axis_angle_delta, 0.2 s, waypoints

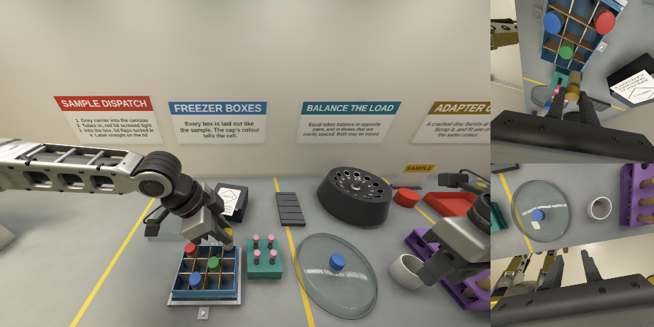R 290 -290 182, 0 0 -100, 17 -98 0, 34. L 354 84 135, 14 -45 -88, 95 30 0, 26. Base. Camera 128 11 481, 83 10 -55, 12 -99 0

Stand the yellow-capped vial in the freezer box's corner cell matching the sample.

right rotation: 0.30 0.19 -0.94 0.1
left position: 0.1 0.0 -0.4; rotation: -0.99 -0.12 0.01 0.3; gripper: 2.1
base: 0.0 0.0 0.0
